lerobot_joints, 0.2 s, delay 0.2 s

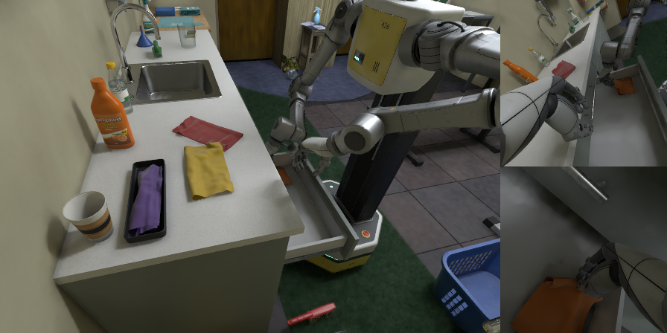R joints 19 16 -64 93 0 -76 70, 476 -20 687, -20 0 -98, 98 1 -20, 0, tips 18 47 133, 26 60 135, 6 58 134, -11 54 132. L joints 67 93 -97 136 78 -19 -7, 463 293 972, 3 -5 -100, -45 89 -6, 30, tips 15 -27 134, 25 -73 135, 6 -74 135, -11 -74 131. Torso joints 792. Base. Camera 826 815 1505, -23 -72 -66, -96 28 3
{"right_j1.pos": 18.7, "right_j2.pos": 16.4, "right_j3.pos": -63.9, "right_j4.pos": 93.3, "right_j5.pos": -0.2, "right_j6.pos": -76.4, "right_j7.pos": 69.8, "right_grip.pos": 0, "right_thumb_x.pos": 18.1, "right_thumb_y.pos": 47.1, "right_thumb_z.pos": 132.8, "right_index_x.pos": 25.6, "right_index_y.pos": 60.2, "right_index_z.pos": 135.5, "right_middle_x.pos": 6.1, "right_middle_y.pos": 58.4, "right_middle_z.pos": 134.3, "right_ring_x.pos": -11.0, "right_ring_y.pos": 54.2, "right_ring_z.pos": 131.6, "left_j1.pos": 67.0, "left_j2.pos": 92.9, "left_j3.pos": -97.2, "left_j4.pos": 135.9, "left_j5.pos": 77.5, "left_j6.pos": -18.8, "left_j7.pos": -6.7, "left_grip.pos": 29, "left_thumb_x.pos": 14.8, "left_thumb_y.pos": -27.4, "left_thumb_z.pos": 133.9, "left_index_x.pos": 25.4, "left_index_y.pos": -73.4, "left_index_z.pos": 135.0, "left_middle_x.pos": 6.4, "left_middle_y.pos": -73.8, "left_middle_z.pos": 135.1, "left_ring_x.pos": -10.8, "left_ring_y.pos": -74.3, "left_ring_z.pos": 131.1, "t1.pos": 791.9, "forward.pos": 0.0, "left.pos": 0.0, "turn_left.pos": 0.0}

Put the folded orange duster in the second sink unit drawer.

{"right_j1.pos": 20.5, "right_j2.pos": 15.7, "right_j3.pos": -64.4, "right_j4.pos": 87.7, "right_j5.pos": 0.8, "right_j6.pos": -72.0, "right_j7.pos": 70.5, "right_grip.pos": 0, "right_thumb_x.pos": 19.1, "right_thumb_y.pos": 61.7, "right_thumb_z.pos": 126.6, "right_index_x.pos": 22.9, "right_index_y.pos": 49.3, "right_index_z.pos": 131.2, "right_middle_x.pos": 6.6, "right_middle_y.pos": 55.5, "right_middle_z.pos": 133.2, "right_ring_x.pos": -11.1, "right_ring_y.pos": 55.0, "right_ring_z.pos": 131.6, "left_j1.pos": 67.0, "left_j2.pos": 92.9, "left_j3.pos": -97.2, "left_j4.pos": 135.8, "left_j5.pos": 77.4, "left_j6.pos": -18.7, "left_j7.pos": -6.6, "left_grip.pos": 29, "left_thumb_x.pos": 14.3, "left_thumb_y.pos": -26.9, "left_thumb_z.pos": 134.2, "left_index_x.pos": 25.3, "left_index_y.pos": -73.4, "left_index_z.pos": 135.0, "left_middle_x.pos": 6.5, "left_middle_y.pos": -73.3, "left_middle_z.pos": 135.4, "left_ring_x.pos": -10.8, "left_ring_y.pos": -74.3, "left_ring_z.pos": 131.0, "t1.pos": 792.3, "forward.pos": 0.0, "left.pos": 0.0, "turn_left.pos": 0.0}
